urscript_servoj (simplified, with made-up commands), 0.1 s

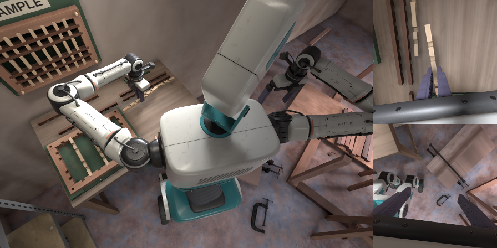R joints 46 117 -22 138 -57 93 -146, 225 -370 1038, 0 0 -100, 0 -100 0, 128. L joints 94 44 -102 100 91 -80 -2, 473 208 870, 1 0 -100, -85 -53 -1, 11. Torso joints 338. Base. Camera -162 194 1729, 45 -19 -87, -24 -97 9
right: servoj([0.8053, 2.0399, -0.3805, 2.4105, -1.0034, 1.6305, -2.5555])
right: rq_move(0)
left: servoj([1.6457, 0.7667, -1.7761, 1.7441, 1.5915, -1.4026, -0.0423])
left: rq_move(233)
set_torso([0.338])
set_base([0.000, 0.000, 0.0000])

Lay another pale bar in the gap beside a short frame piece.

right: servoj([0.8046, 2.0397, -0.3769, 2.4102, -1.0023, 1.6322, -2.5545])
left: servoj([1.6810, 0.9069, -1.8037, 1.8633, 1.5939, -1.4121, 0.0861])
left: rq_move(255)
set_base([0.000, 0.000, 0.0001])
